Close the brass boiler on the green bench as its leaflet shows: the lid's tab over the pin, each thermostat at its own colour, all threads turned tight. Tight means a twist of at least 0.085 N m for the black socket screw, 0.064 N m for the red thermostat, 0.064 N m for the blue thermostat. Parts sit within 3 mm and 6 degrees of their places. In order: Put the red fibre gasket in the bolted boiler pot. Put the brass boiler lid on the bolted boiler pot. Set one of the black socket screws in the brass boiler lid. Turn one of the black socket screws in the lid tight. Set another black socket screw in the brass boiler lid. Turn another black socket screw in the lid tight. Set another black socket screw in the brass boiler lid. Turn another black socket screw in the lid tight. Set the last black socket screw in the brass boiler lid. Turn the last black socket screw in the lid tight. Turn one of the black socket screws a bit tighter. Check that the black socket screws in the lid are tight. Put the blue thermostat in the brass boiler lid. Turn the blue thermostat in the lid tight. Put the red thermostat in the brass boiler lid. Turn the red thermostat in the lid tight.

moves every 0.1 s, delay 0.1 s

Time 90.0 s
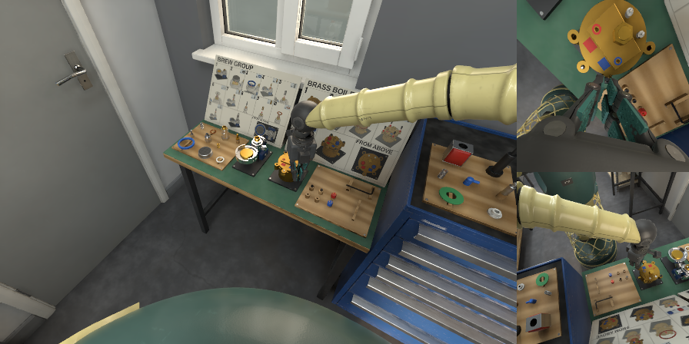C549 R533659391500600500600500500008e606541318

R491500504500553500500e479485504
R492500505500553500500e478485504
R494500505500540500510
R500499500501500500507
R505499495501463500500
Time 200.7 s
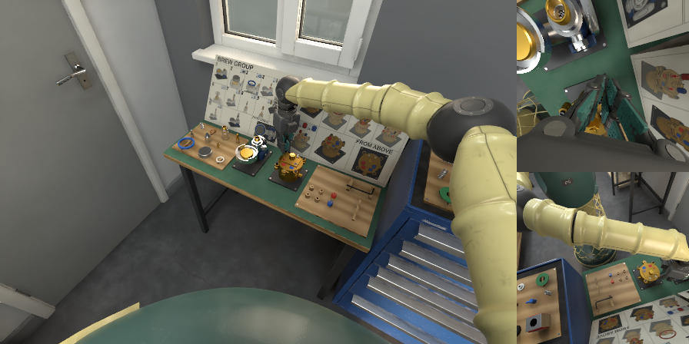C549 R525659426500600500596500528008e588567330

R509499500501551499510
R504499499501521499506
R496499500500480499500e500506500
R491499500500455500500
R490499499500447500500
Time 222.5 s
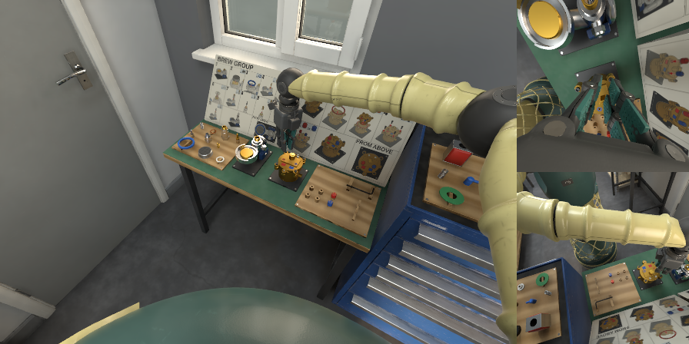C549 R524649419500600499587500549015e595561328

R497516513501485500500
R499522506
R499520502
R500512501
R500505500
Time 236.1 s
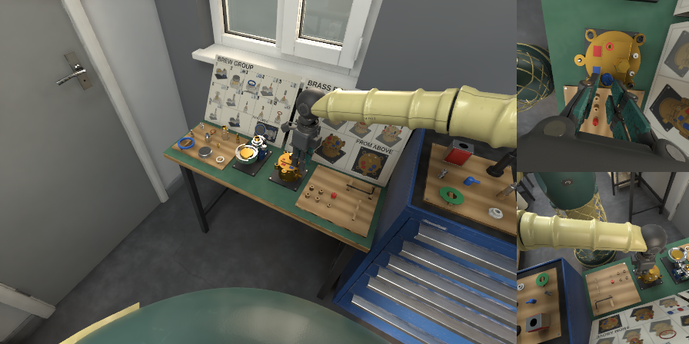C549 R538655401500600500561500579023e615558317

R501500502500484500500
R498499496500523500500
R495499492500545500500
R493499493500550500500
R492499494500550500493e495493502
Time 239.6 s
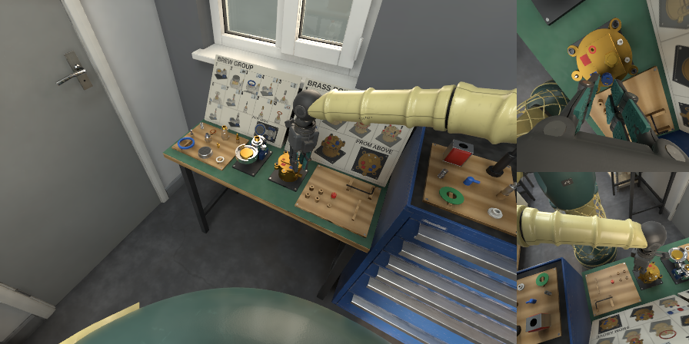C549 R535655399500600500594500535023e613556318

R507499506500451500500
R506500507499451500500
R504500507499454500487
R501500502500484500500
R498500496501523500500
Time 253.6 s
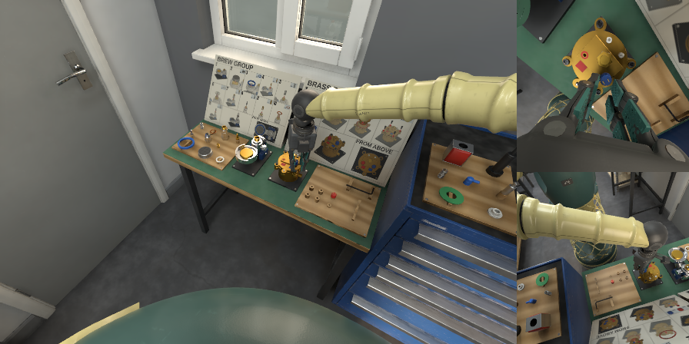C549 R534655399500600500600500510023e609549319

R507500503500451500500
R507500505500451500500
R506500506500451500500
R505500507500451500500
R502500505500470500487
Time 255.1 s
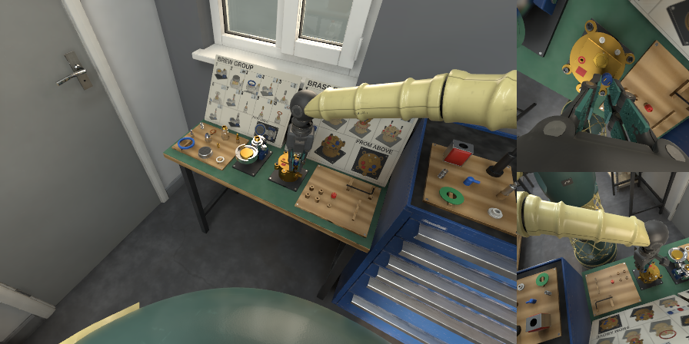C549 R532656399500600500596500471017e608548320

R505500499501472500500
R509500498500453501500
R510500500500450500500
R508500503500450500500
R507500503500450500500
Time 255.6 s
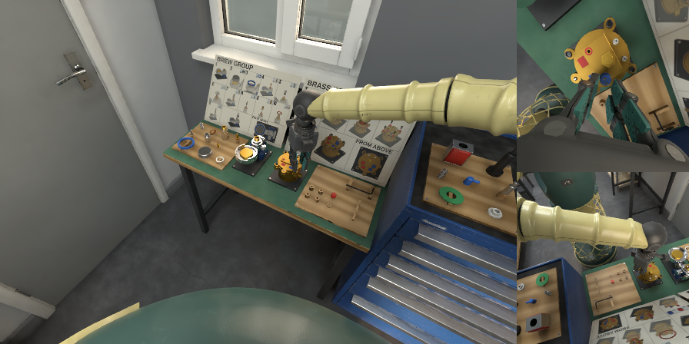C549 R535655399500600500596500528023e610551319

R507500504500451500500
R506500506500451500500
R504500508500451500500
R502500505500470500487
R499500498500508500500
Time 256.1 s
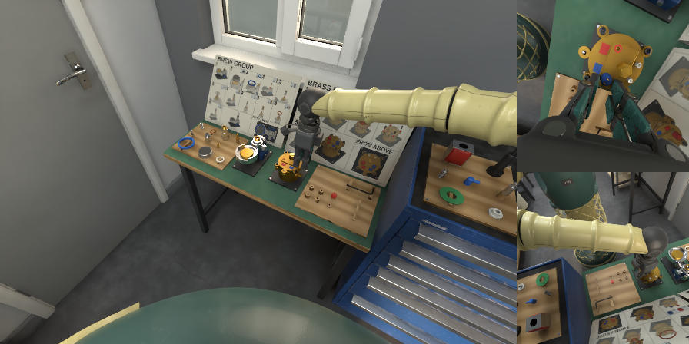C549 R539656402500600500539500592023e614557318

R496500493500538500500
R495499493500548500500
R493499494500550500500
R493499496500549500493
R492499497500549500500
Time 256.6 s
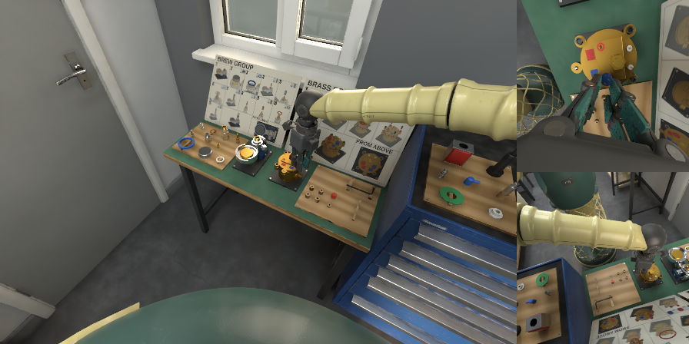C549 R536656399500600500590500544017e613553318

R491499499500550500500
R491499500500551500500
R492500502500546500510
R498500501500512500506
R505500498500472500500
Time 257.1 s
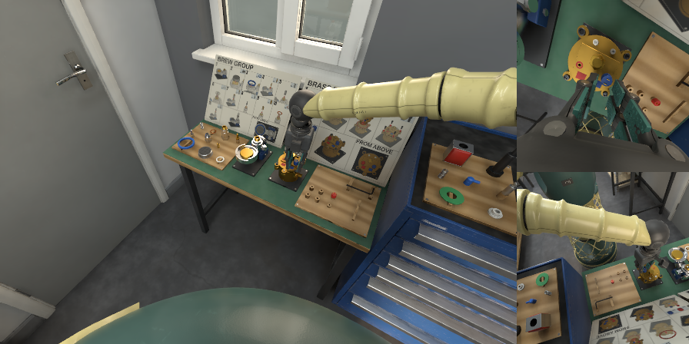C549 R532656399500600500592500462027e607547320

R509500498500453500500
R509499500500450500500
R507500502500451500500
R507500504500451500500
R508500505500451500500
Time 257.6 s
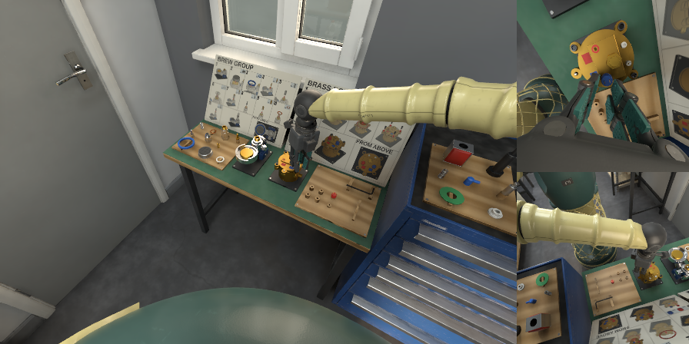C549 R536656399500600500589500545023e612552318

R507500506500450500500
R504500507500450500500
R502500505500469500487
R499500499500508500500
R497500494500538499500
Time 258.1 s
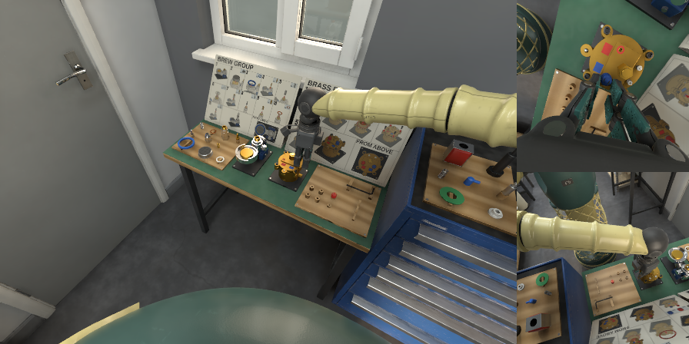C549 R538656402499600500538500592017e614558318

R495500493500549499500
R493500494500551500500
R492500495500550500493
R492500497500550500500
R491500499500550500500
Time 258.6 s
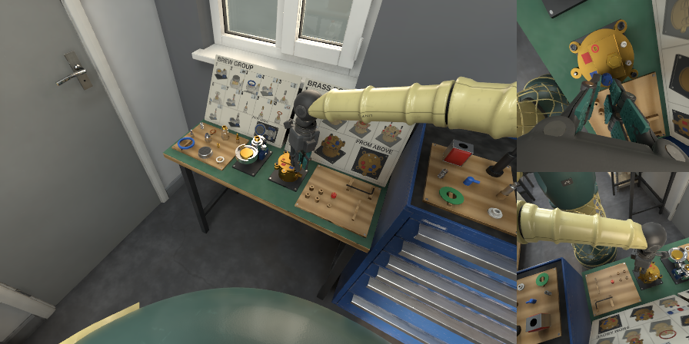C549 R535656399500600500596500528018e612552318

R491500500500551500500
R491500501500549500500
R494500501500533500500
hold
R500499500500503501500
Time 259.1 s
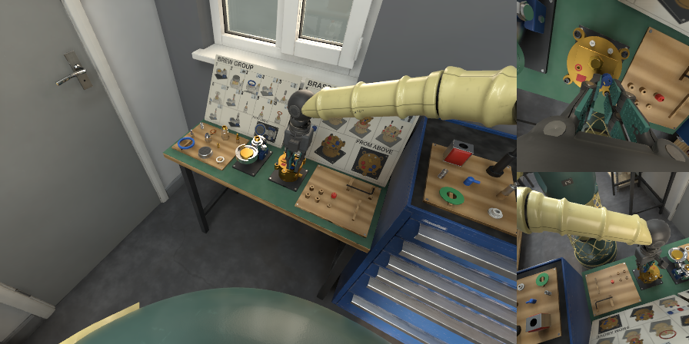C549 R532656400500600500589500454017e606547320

hold
R500499499500498500510
R503499498500481500506
R507500498500461500500
R509501499500451500500
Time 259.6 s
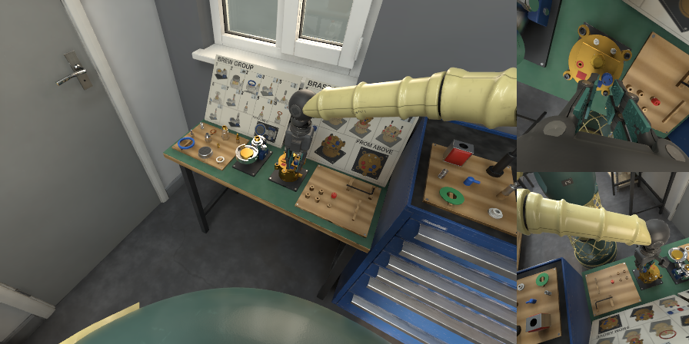C549 R532655399500600500596500472023e607547320

R509500500500450500500
R508499502500451500500
R508500503500451500500
R507500505500451500500
R506500506500451500500
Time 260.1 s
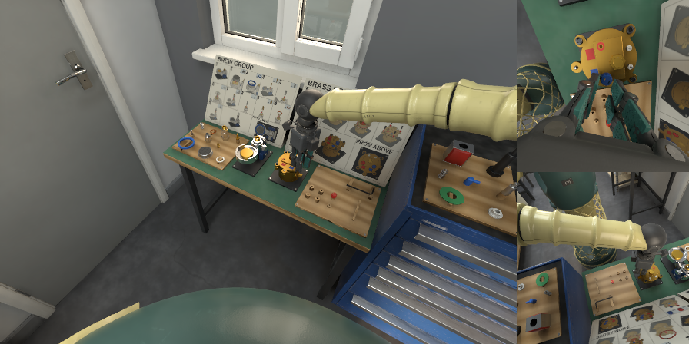C549 R537656400500600500579500561023e613554318

R504500507500451500500
R503500506500467500487
R500500500500503500500
R497500495500530500500
R495500494500540500500
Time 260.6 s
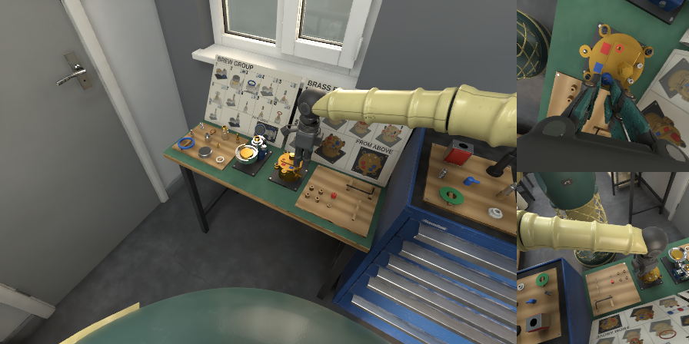C549 R538656402500600500547500588017e614558318

R494500495500542500500
R495500495500542500492
R494500496500541500500
R493500497499541500500
R493500499499537500500
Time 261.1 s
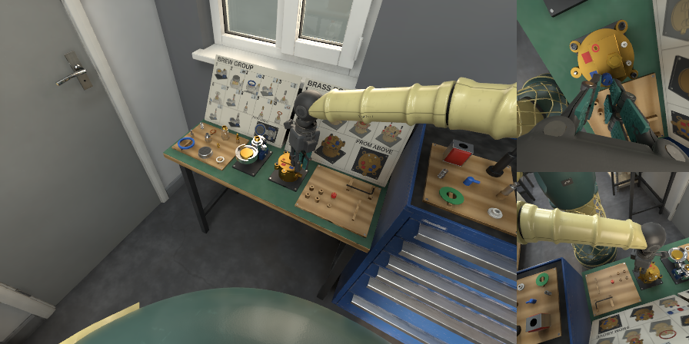C549 R535656399500600501595500531018e612553318

R495500500500529500500
R497500500500520500500
R498500499500513500500
R498500500500509500500
R499500500500506500500
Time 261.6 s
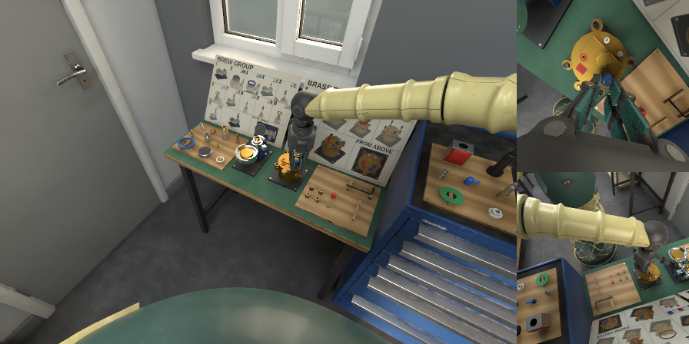C549 R533656399500600500600500490017e609550319

hold
hold
R500500500500501500510
R500500500500501500506
hold
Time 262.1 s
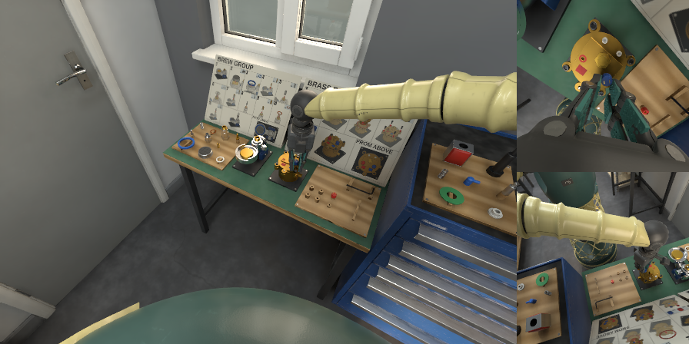C549 R533656399500600500599500487022e608549319

hold
R500498500
R500491499
R501483499500499500513
R504481497500492500500
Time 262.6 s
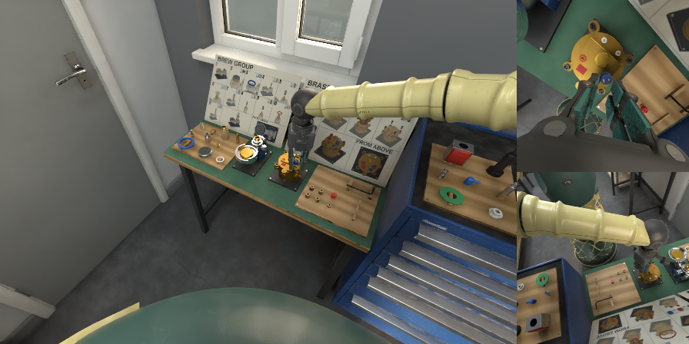C549 R533653399500600500599500486024e609548319

R508483493500483500500
R510489492500475500500
R511494492500470500500
R511498491500467500500
R513499490499467500500
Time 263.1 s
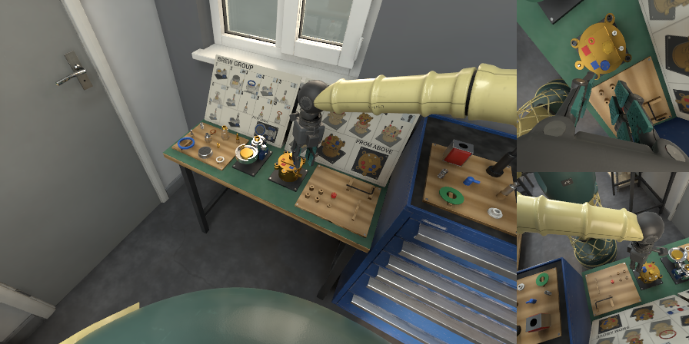C549 R538647395500600501596500527036e615546315

R513500489499467500500
R514500490500467500500
R513501490500467500500
R513500490500467500500
R512500489499467500500
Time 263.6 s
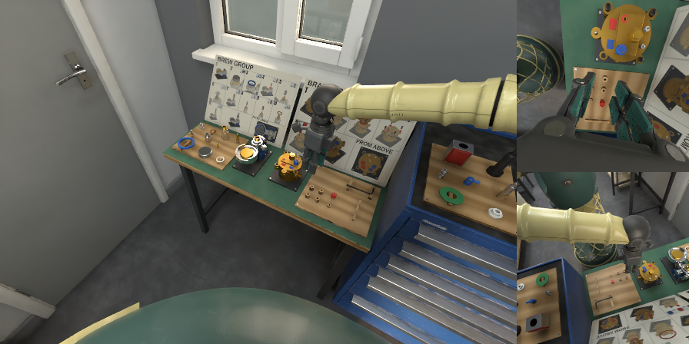C549 R545647390500600500561500579036e624548310

R513499490499468500500
R513500490500467500500
R514500490500467500500
R513501490500467500500
R512501490500467500500
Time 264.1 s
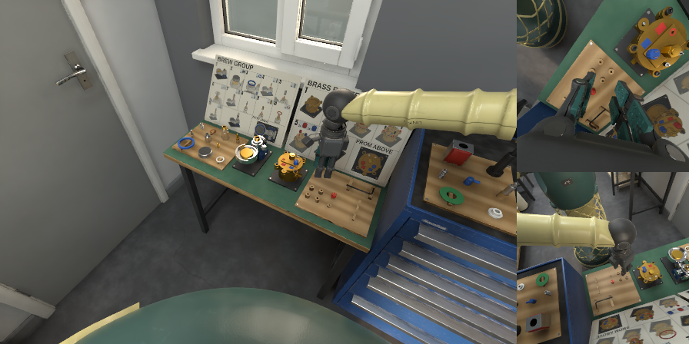C549 R552647384500600500504500600036e632550304

R511502491499467500500
R510503492499467500500
R509505493500467500500
R509506493500467500500
R509507493500469500500
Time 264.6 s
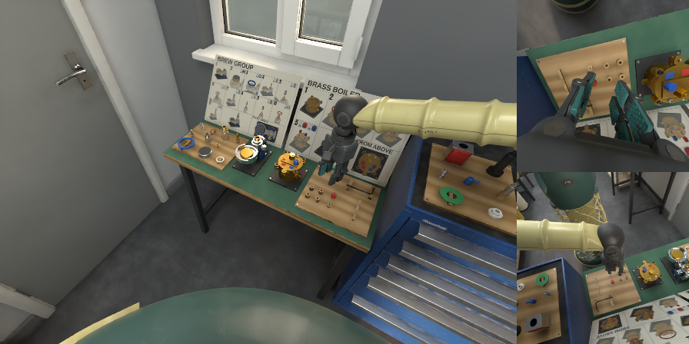C549 R558649379500600500444500583036e638553299

R509511493500472500500e510513493
R510524492500483500500e508516495
R510536492500494500500e505518498
R506533496e502518501
R501524499e499513503
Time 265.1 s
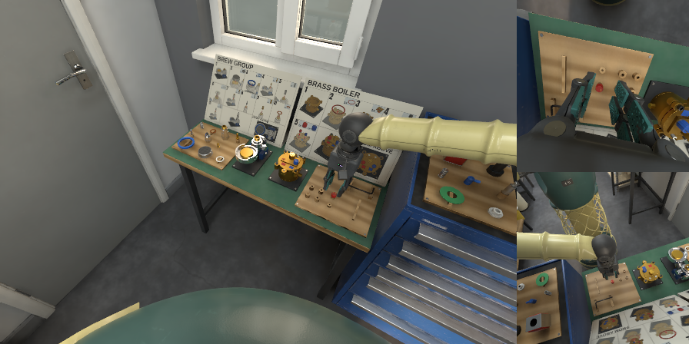C549 R563661375500600500420500560036e643560296

R499512500e499506502
Re500504501
hold
hold
R500508500500500500491
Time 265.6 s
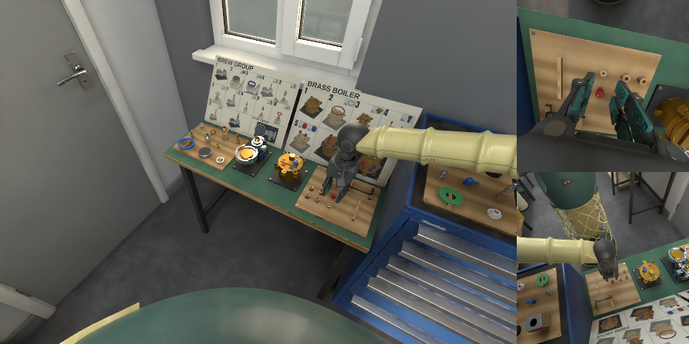C549 R563666375500600500420500560036e643565297

R500516500
R500518499
R500515500
R500508500
hold
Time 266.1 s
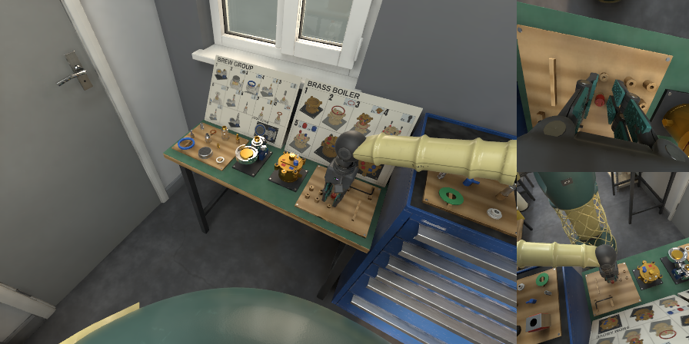C549 R564674375500600500420500560027e642568298

R500499500500500499500
R500499500500500499483
R499500500500500500500
R500500500
hold
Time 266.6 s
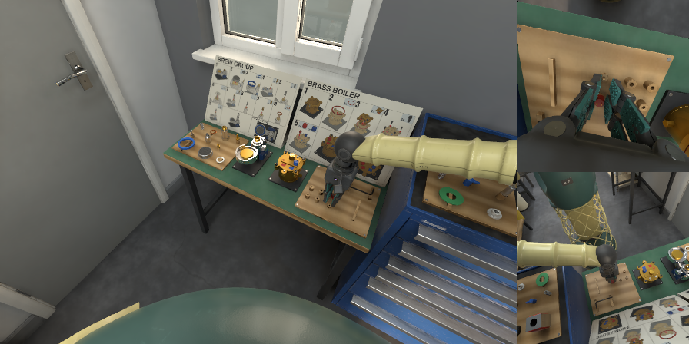C549 R564673375500600500420500560017e642568298

hold
R499500500500500500493
hold
hold
R500500500
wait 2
R500491500
R500480500
R500466500
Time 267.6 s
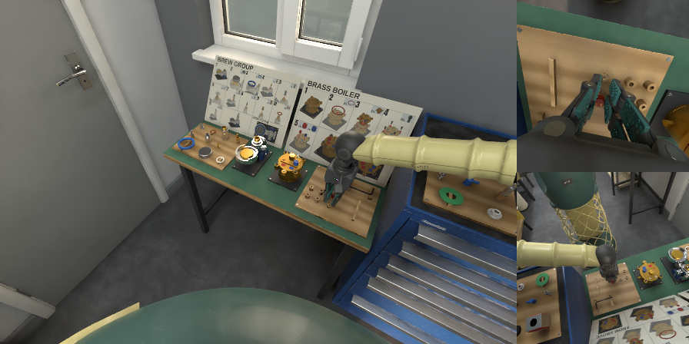C549 R564672375500600500420500560017e642568297

R499457500
R498451501
R494451504e498477497
R482461512499499500500
R469475521499498500500
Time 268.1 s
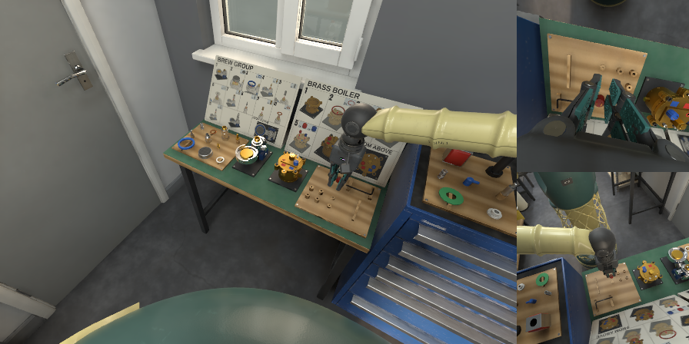C549 R563649376500600501420500560017e643555295

R460488528500497499500
R456496530500497500500
R456500530501497500500
R456501530501497500500
R456501530501497500500
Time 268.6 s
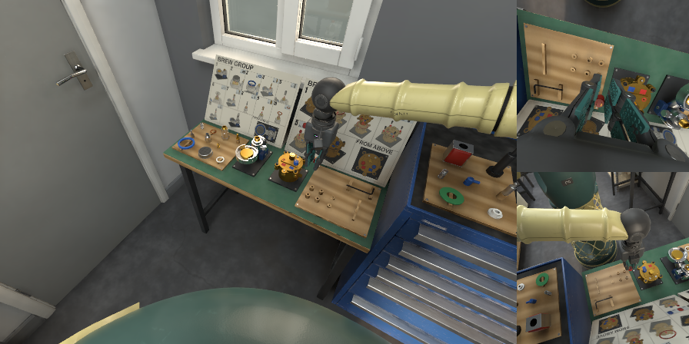C549 R542642390500600499417501556017e625553310

R457504529501497500500
R464514525501498500500
R472524519501498500500
R485526511
R495521504
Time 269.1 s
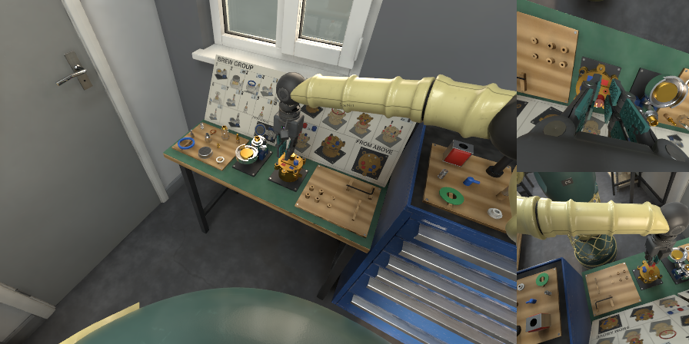C549 R522647404501600499415501552017e604559323

R500511500
hold
hold
hold
R500500500
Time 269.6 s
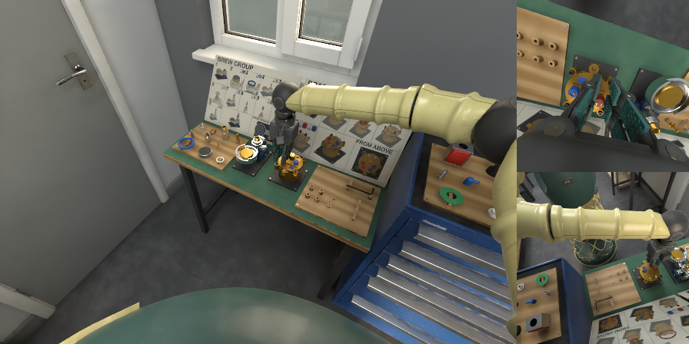C549 R521653406500600500414500552017e603563325

R500501501500500501500
R500503501
R500505500
R500505500
R500503500
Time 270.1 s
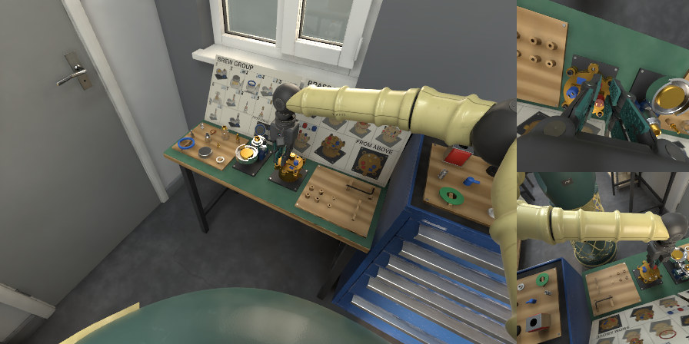C549 R521655406500600500414500552017e603564325

R500500500
hold
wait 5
R500501500
R500503500
R500504500
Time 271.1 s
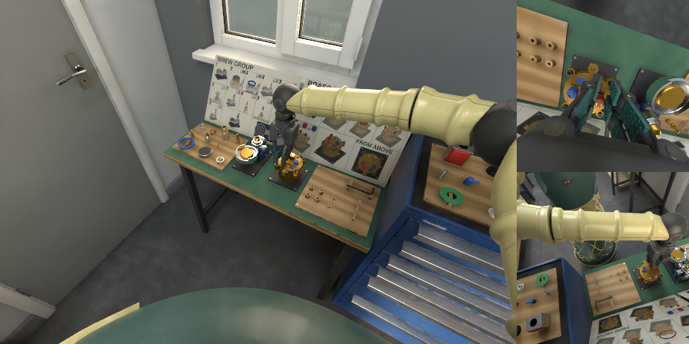C549 R521655406500600500414500552017e603564325

hold
R500504500
hold
hold
R500505500
hold
R500504500
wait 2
R500503501
R501503500
R501504499
R500504498
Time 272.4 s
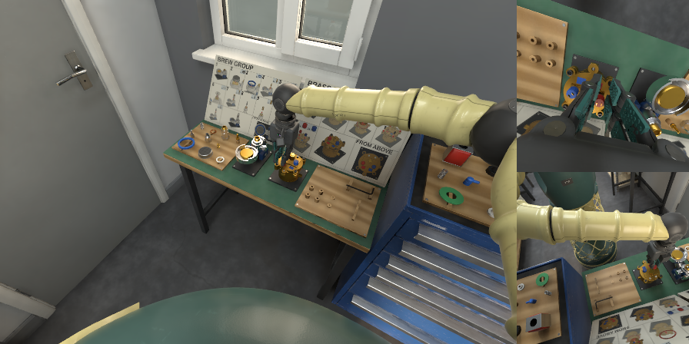C549 R521655406500600500414500552017e603564325

R500503499
R499503499
R498503499
R498504499
R498504500
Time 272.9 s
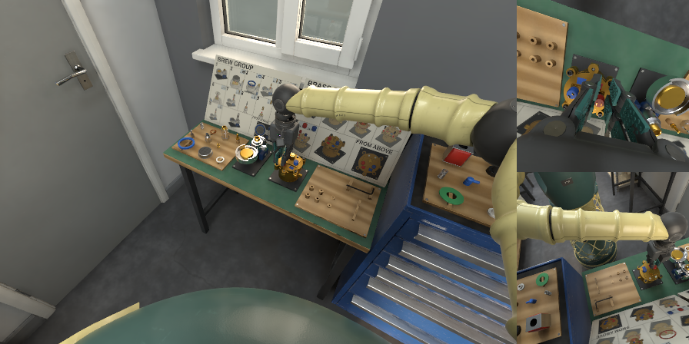C549 R521655406500600501415500552017e603564325

R498503501
hold
R499504502
hold
R501503501
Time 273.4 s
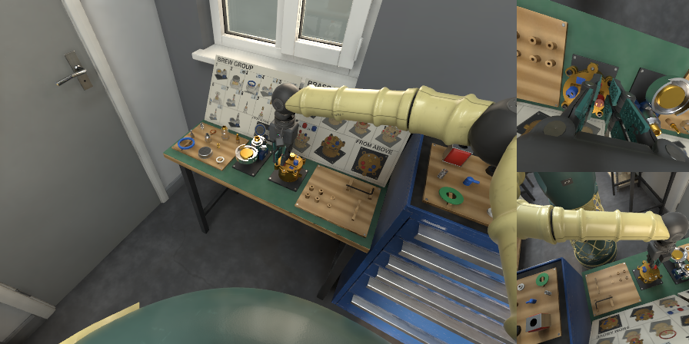C549 R520655406500600500415500552017e602564325

R502503501
R502504500
R503504500
R503503499
R503503498
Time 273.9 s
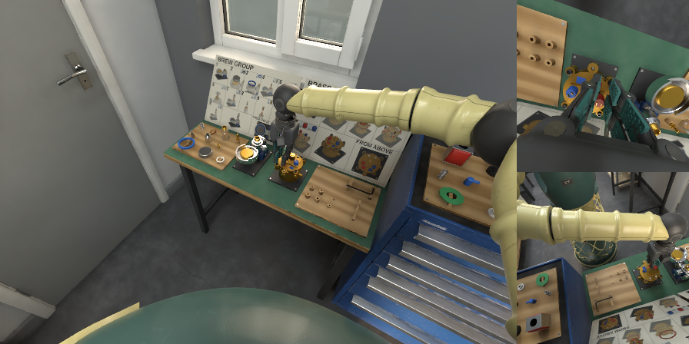C549 R521655406499600501414499552017e603564325

R502504498
R501504497
R500503497
R498503498
R498503497
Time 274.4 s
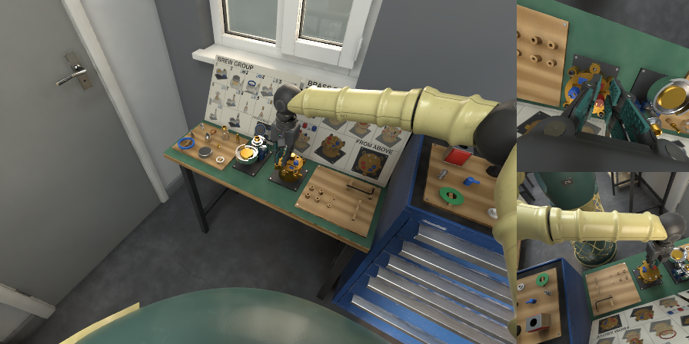C549 R521655405500600501414499552017e604563324

R497504497
R499503499
R500502499
R500503499
hold
R500504500500499500500
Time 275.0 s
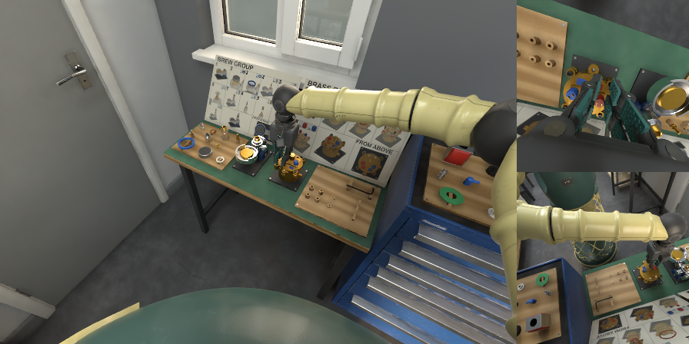C549 R521655406500600501414500552017e603564325

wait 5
R500503500
hold
hold
R500504499
R499503499
R499503500
R498504500
hold
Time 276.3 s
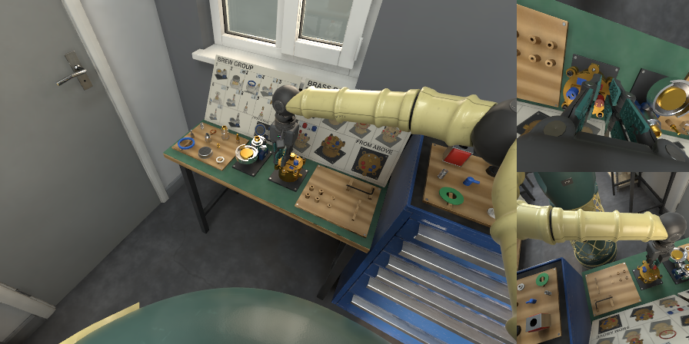C549 R521655406500600501414500551017e603564325

R499503501
R499503502
hold
R500504501
R501503502
hold
R501504501
R502504500
R502503500
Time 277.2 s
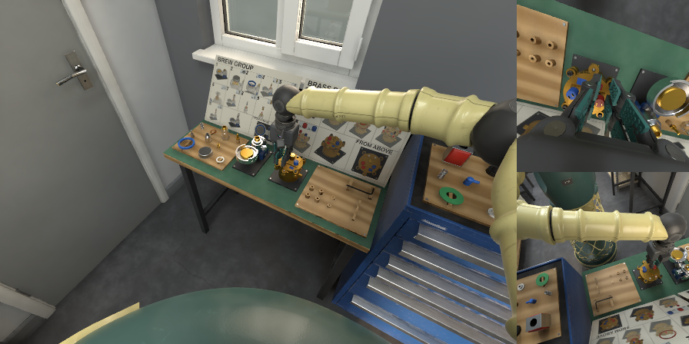C549 R521655406500600501414500551017e603564325

hold
R501503499
R501504498
hold
R500503498
R499503497
hold
R498504498
hold
